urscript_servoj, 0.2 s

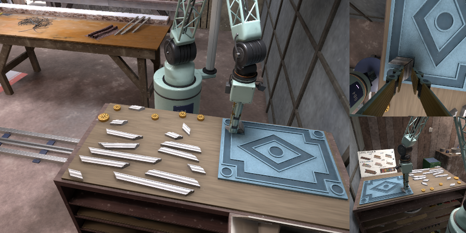R joints -10 19 131 0 31 -53, 549 92 53, 0 0 -100, 90 -44 0, 24. Torso joints 24. Base. Camera 1277 -378 786, -74 21 -64, 26 96 1
servoj([-0.1763, 0.3245, 2.2835, -0.0029, 0.5350, -0.9317])
rq_move(220)
set_torso([0.024])
set_base([0.000, 0.000, 0.0000])

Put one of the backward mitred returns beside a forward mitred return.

servoj([-0.1762, 0.3259, 2.2842, -0.0028, 0.5330, -0.9319])
rq_move(198)
